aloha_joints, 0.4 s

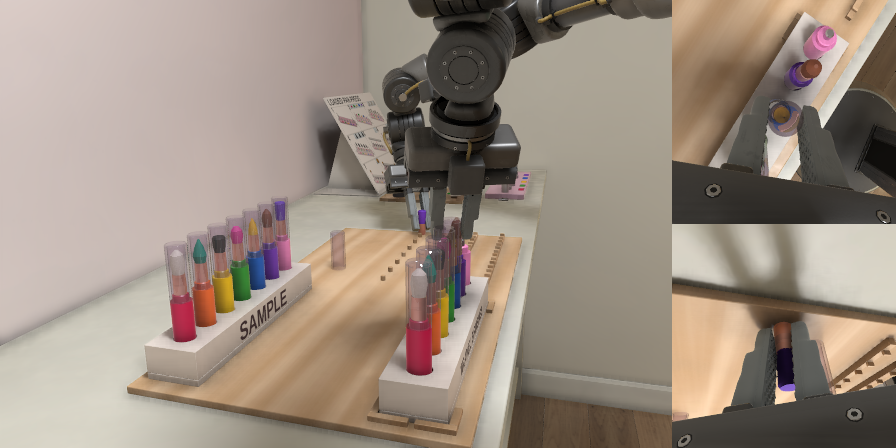R joints 82 54 -117 56 -66 41 -16, 473 -508 29, -16 44 -88, -94 -35 0, 13. L joints 95 13 -107 119 -51 -13 112, 418 -27 145, 8 -42 -90, -98 -18 0, 23. Torso joints 781. Base. Camera 424 650 315, 18 -95 -24, -98 -18 -4
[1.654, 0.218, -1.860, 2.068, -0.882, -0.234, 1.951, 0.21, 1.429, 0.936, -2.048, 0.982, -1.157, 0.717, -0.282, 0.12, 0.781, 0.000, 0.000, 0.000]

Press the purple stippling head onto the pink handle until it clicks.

[1.647, 0.220, -1.865, 2.069, -0.880, -0.238, 1.939, 0.31, 1.528, 0.981, -2.072, 1.100, -1.187, 0.692, -0.237, 0.00, 0.780, 0.000, 0.000, 0.000]
